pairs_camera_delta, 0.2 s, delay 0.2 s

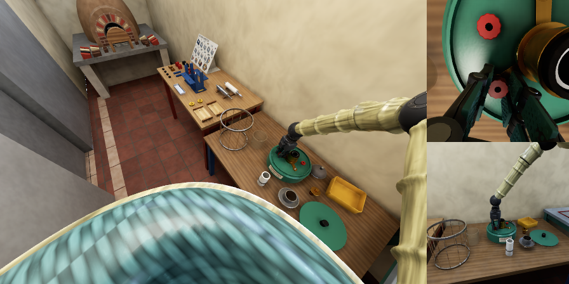R 452 75 950, 0 61 79, 19 78 -60, 23. Base. Camera 1620, 0 -61 -80

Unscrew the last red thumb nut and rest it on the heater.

position x=+0 y=+0 z=+0 rotation rx=-0.1 ry=-32.6 rz=-42.5 grip=-8 | base forward=+0 left=+0 turn_left=+0.0
